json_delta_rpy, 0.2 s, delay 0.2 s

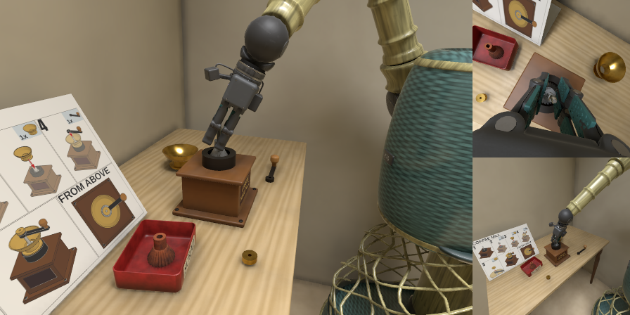R 656 161 173, 42 3 -91, 5 -100 -1, 21. Camera 559 778 388, 8 -92 -39, -99 -10 3

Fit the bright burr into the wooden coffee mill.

{"arm": {"position": {"x": 0.2, "y": 0.1, "z": -3.9}, "grip": 0.11}}
